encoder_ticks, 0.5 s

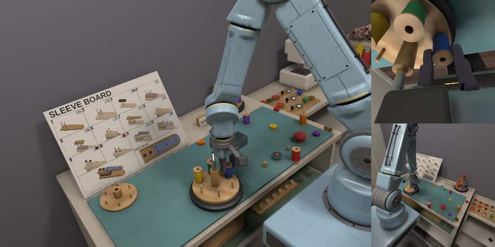R joints -12 29 17 137 -33 20 49, 374 152 82, 1 0 -100, 0 -100 0, 25. Torso joints 505. Camera -135 595 645, 72 -47 -51, -60 -79 -12
1910,2378,2237,3602,1670,2270,2608,25,505

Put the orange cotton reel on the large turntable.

1925,2362,2257,3600,1679,2293,2591,33,505
